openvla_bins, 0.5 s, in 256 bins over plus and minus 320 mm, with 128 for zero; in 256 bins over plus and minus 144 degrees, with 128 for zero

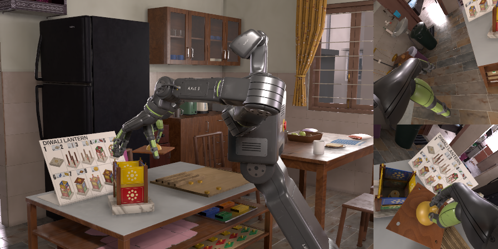R -143 67 1869, -2 99 13, -95 -6 29, 12, tips 15 33 125, 24 59 126, 7 61 126, -10 43 56, -22 42 51. L -147 88 1284, -1 99 13, 95 5 -31, 96, tips 15 12 123, 21 -106 124, 4 -106 125, -13 -107 122, -28 -104 102. Base. Camera 574, 1 -99 -12

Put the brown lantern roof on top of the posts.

93 133 94 128 102 125 0 128 128 128 128 128 128 128 128 128 128 128 128 128 128 128 128 128 128 128 128 128 255 128 128 128 128 128 128 128 128 128 128 128 128 128 128 128 128 128 128
